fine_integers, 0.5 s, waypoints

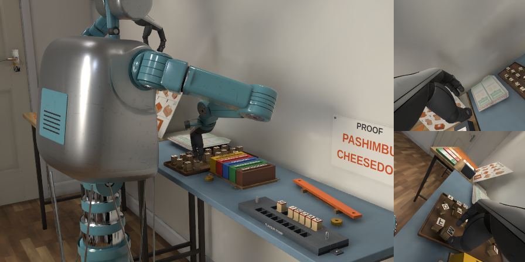R 375 -50 63, 0 0 -100, 36 93 0, 16, tips 15 25 124, 15 69 126, 6 44 74. L 412 250 429, 0 0 -100, -100 0 0, 39, tips 15 -19 124, 24 -74 125, 6 -74 125. Base. Camera -729 -1403 589, 61 75 -24, 77 -64 -3
37476,-5031,6338,5751,30874,-73,1633,1496,2527,12420,1514,6929,12564,626,4390,7400,41165,24987,42910,22202,-22214,-11,3944,1513,-1947,12414,2369,-7392,12548,592,-7390,12528,0,0,0

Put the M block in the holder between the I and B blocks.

37304,-4523,3933,5760,30865,-86,1228,1496,2827,12420,1514,6429,12564,609,4416,7338,41169,25007,42907,22201,-22213,-9,3937,1524,-1922,12415,2383,-7317,12564,589,-7411,12534,-6,-2,0
